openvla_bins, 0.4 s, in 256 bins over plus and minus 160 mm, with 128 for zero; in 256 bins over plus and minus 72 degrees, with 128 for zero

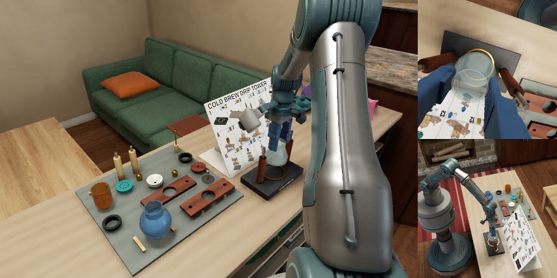R 224 25 941, -1 84 55, -75 36 -56, 49. Base. Camera 713, 0 -83 -56

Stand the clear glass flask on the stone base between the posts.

128 155 146 128 128 128 111 128 128 128
